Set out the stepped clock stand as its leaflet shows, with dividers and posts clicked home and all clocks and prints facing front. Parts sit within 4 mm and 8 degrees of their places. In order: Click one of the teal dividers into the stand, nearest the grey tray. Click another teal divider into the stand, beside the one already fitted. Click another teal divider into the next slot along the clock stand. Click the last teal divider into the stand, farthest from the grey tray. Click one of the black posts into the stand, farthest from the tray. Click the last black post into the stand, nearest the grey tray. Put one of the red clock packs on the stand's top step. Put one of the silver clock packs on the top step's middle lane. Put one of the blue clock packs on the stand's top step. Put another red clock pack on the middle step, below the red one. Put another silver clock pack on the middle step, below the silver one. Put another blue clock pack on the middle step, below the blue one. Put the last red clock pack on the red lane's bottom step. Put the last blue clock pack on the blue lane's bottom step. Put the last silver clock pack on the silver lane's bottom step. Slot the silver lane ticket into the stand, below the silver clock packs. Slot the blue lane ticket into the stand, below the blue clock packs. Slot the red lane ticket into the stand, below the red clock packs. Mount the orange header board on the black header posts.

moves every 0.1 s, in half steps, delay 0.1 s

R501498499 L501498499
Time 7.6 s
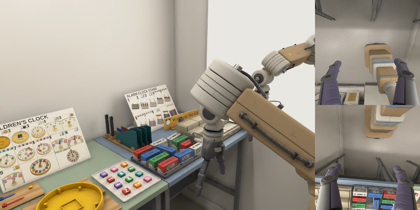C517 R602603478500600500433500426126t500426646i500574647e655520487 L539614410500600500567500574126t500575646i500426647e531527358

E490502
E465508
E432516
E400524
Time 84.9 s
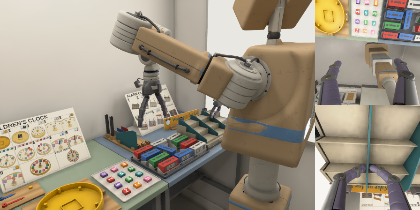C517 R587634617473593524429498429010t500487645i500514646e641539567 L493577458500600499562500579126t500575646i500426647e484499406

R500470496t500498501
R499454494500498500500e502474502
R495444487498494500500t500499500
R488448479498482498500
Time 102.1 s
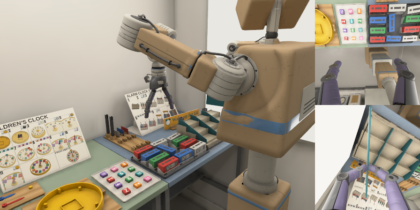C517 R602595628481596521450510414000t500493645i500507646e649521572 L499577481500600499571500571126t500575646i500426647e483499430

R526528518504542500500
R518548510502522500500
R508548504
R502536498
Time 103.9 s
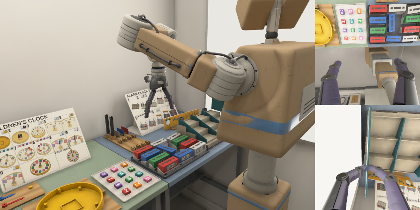C517 R607609634487596526430510430000t500493645i500507646e648529573 L499577481500600499571500571126t500575646i500426647e483499430

R500504496
R500504494
R502506494
R502506496
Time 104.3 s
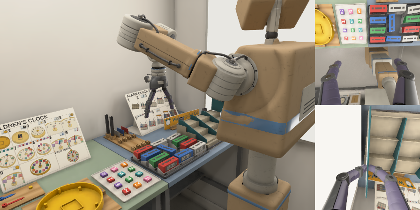C517 R607611634487596526430510429000t500493645i500507646e647530573 L499577481500600499571500571126t500575646i500426647e483499430

R500506496
R500502496
R500498494
hold
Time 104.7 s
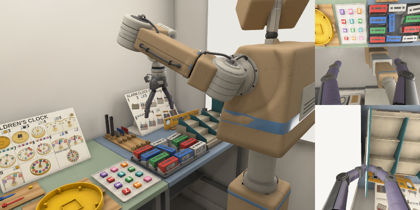C517 R607612634487596526430510429000t500493645i500507646e647531573 L499577481500600499571500571126t500575646i500426647e483499430

hold
hold
R502504500506500496500t500522487i500467478
R502512502510500490500t500528482i500460470
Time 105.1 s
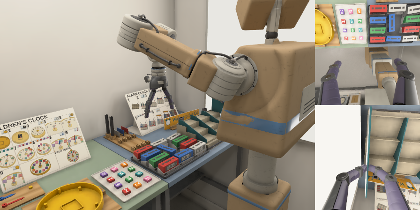C517 R607613634487596526430510429000t500493645i500507646e647531573 L499577481500600499571500571126t500575646i500426647e483499430

R500516504512500488500i500459469
R500518504512500488500i500460470
R500522504512500486500t500528482
R500522504512500488500
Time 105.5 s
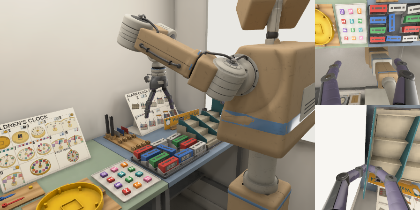C517 R608616636495594534432522430000t500493645i500507645e645532573 L499577480500600500571500571126t500575646i500426647e484499430

R500532500508500492500e478516498
R502542498e478522496
R502542498500502498500e466524497
R500536500498502496500e452530497
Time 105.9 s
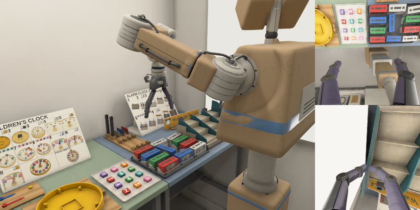C517 R608625637500593538433528431000t500492645i500507645e641536573 L499577481500600500571500571126t500575646i500426647e484499430

R498532502496502492500
R496526502494504490500
R496520500
R500514496
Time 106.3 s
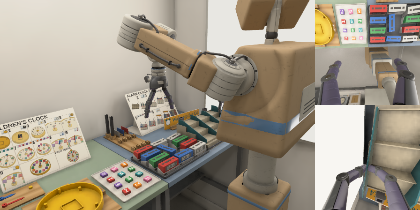C517 R607632638505594533433528432000t500492645i500506645e629543571 L499577481500600500571500571126t500575646i500426647e484499430

R504510494
R504508494
R504512494t500529481i500461472
R504516494
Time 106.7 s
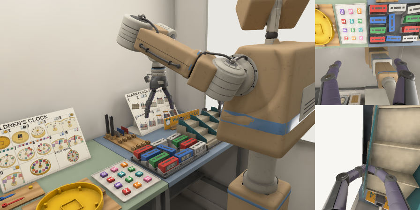C517 R607634638505594534432528432000t500492646i500506645e625546569 L499577480500600500571500571126t500575646i500426647e484499430

hold
hold
hold
R504506496
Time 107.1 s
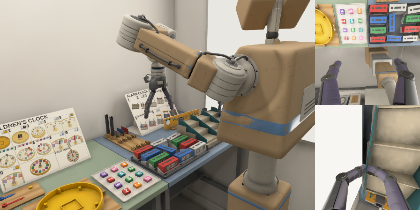C517 R607635638505594534432528432000t500492646i500506644e623547569 L499577480500600500571500570126t500575646i500426647e484499431

R504500496
R502494496
R502488496i500461471
hold
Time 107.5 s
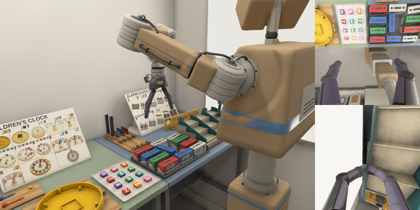C517 R607634638506594533433528432000t500492645i500506645e625545569 L499577481500600499571500571126t500575646i500426647e484499431

hold
hold
hold
R502492494t500523487i500468479
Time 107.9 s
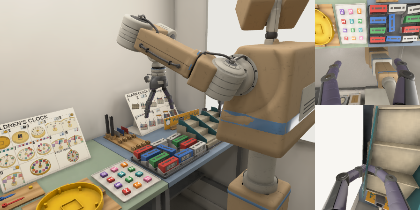C517 R607634638505594533433528432000t500492645i500506645e625545570 L499577481500600499571500571126t500575646i500426647e484499430

R502494494t500508497i500488495
Rt500499500i500501500
Rt500497500i500503500
hold
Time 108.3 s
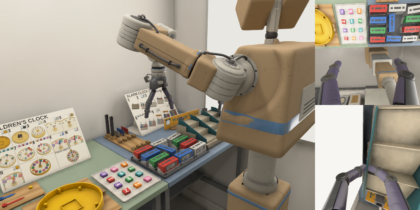C517 R607634638505594534433528432001t500490646i500508646e626545570 L499577480500600500571500571126t500575646i500426647e484499430

hold
R502480496t500494499i500505500
R502466494t500485500i500512501
R502460492496500504500t500483499i500512501
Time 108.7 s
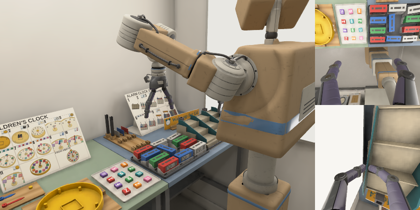C517 R606631638506594534433529432010t500486645i500513645e627543570 L499577481500600499571500571126t500575646i500426647e484499430

R502452490492500506500t500484500i500510501
R498436482486500514500t500487500
R490420476480500520500t500490500
R486422472476500522500t500494500
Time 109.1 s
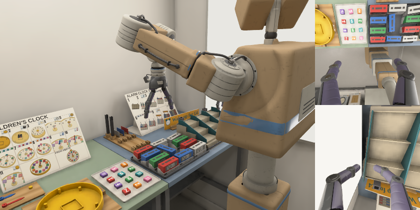C517 R604621636499596528431520430033t500472645i500522646e631537572 L499577480500600500571500571126t500575646i500426647e484499430

R481426470476500522500t500500501
R481442472482500516500t500506501
R486456476488500512500t500507501
R494476484t500506500
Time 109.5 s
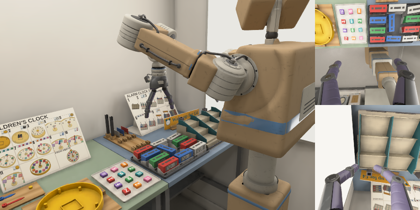C517 R599607631485598514430499429033t500473646i500523646e631528572 L499577481500600499571500571126t500575646i500426647e484499430

R502490490496500502500
R502496490498500500500
hold
hold
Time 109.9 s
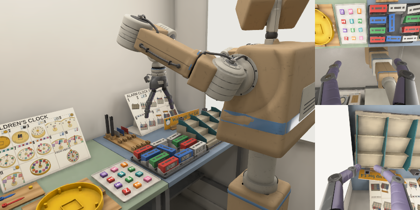C517 R599606631484598513430498429030t500476646i500523646e630528572 L499577481500600499571500571126t500575646i500426647e484499430

hold
hold
R504496490
hold
R502496490
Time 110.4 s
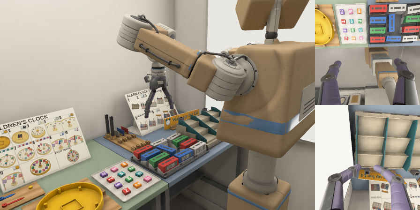C517 R599606631484598513430498429030t500476646i500523646e631528572 L499577481500600499571500571126t500575646i500426647e484499430

hold
hold
hold
B500499504
B501497511
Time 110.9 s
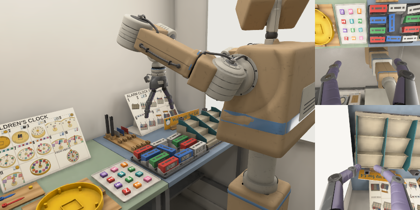C517 R599606631484598513430498429030t500476646i500523646e631528572 L499577480500600499571500571126t500575646i500426647e484499430

B502494518
B502491526
B503489534
B504487541
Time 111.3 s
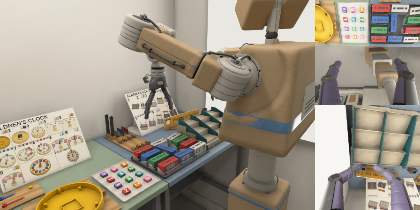C517 R591606633483598512434498425030t500476646i500523646e626528576 L499577478500600500567500574126t500575646i500426647e486499427

B505484548
B505482554
B506481560
B507479566
